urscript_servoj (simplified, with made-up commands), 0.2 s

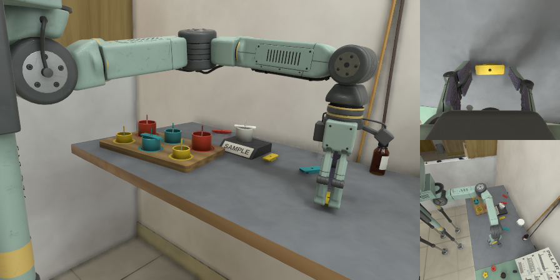R joints 11 99 94 89 81 86 -14, 549 -461 28, 0 0 -100, 100 9 0, 77. Torso joints 599. Base. Camera -43 -545 273, 81 52 -27, 55 -83 6
servoj([0.1864, 1.7338, 1.6387, 1.5500, 1.4109, 1.5072, -0.2411])
rq_move(92)
set_torso([0.599])
set_base([0.000, 0.000, 0.0000])

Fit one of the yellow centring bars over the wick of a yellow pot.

servoj([0.1861, 1.7256, 1.6470, 1.5527, 1.4195, 1.4981, -0.2427])
set_base([0.000, 0.000, -0.0001])
